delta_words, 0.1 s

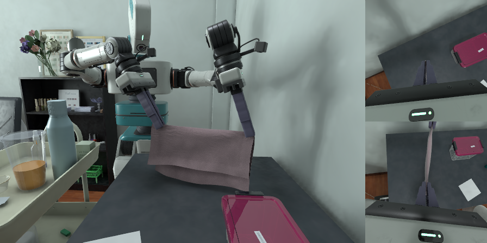R -70 141 590, 47 87 -16, -33 0 -94, 4. L 177 141 512, 32 94 -12, -33 -1 -94, 4. Camera 1072, 0 22 98, 100 -1 0

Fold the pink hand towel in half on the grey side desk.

R right 0 close 4 L right 0 tipaway 0 close 4
